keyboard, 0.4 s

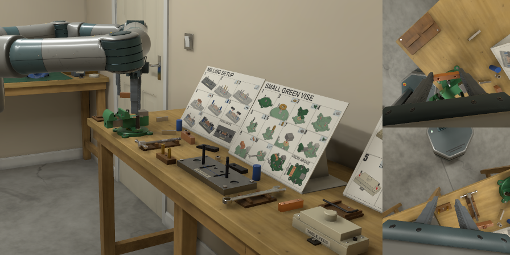R -182 348 1549, 0 100 0, 1 0 100, 52. L -266 380 2006, 1 100 0, 100 -1 0, 75. Base. Camera 535, 1 26 97, 100 -2 0

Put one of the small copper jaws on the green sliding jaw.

L> a18 r1 s71 e29 x10
